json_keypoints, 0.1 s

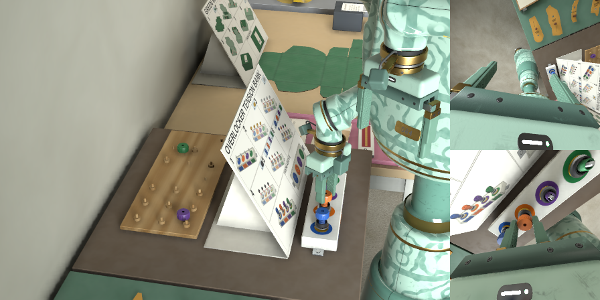R 162 -180 79, -1 0 -100, -100 -10 1, 30. L 389 134 467, 0 0 -100, 0 -100 0, 110. Base. Camera 1264 729 1080, -56 -64 -53, -75 66 -1
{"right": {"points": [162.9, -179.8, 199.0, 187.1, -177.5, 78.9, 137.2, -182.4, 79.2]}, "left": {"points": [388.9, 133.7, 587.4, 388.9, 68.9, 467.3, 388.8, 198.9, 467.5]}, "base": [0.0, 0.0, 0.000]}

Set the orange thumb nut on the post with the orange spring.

{"right": {"points": [162.1, -179.1, 198.8, 193.9, -169.5, 79.0, 131.7, -188.7, 78.6]}, "left": {"points": [388.7, 133.7, 587.4, 388.7, 68.8, 467.3, 388.6, 198.8, 467.5]}, "base": [0.0, -0.2, 0.000]}
